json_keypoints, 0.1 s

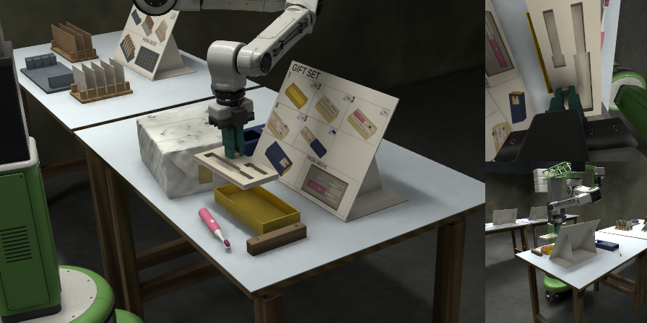R 439 -251 146, 0 0 -100, -96 -28 0, 13. Base. Camera 54 -1727 781, 24 88 -40, 96 -29 -6
{"arm": {"points": [438.7, -251.2, 265.8, 454.8, -246.4, 145.9, 423.3, -255.7, 145.8]}, "base": [0.0, 0.0, 0.000]}

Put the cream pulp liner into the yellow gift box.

{"arm": {"points": [418.5, -248.1, 229.5, 428.6, -245.4, 109.5, 409.0, -250.5, 109.5]}}
